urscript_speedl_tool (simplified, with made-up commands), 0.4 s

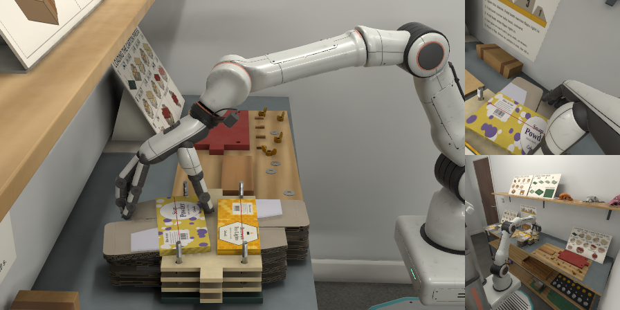R -129 654 1145, 0 99 -16, -99 -3 -14, 136, tips 21 -18 174, 30 148 177, 5 150 178, -18 150 173, -40 144 148. Base. Camera 759, 0 42 91, 100 -1 0

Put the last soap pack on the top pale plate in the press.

speedl(in_tool([0.000, 0.002, -0.015, 0.20, 0.00, 0.00]), a=5)
rq_move(0)
set_thumb([0.000, -0.006, -0.003])
set_index([0.000, 0.017, -0.009])
set_middle([0.000, 0.003, -0.002])
set_ring([0.000, 0.003, -0.001])
set_little([0.000, 0.008, -0.005])
set_base([0.000, 0.000, 0.000])
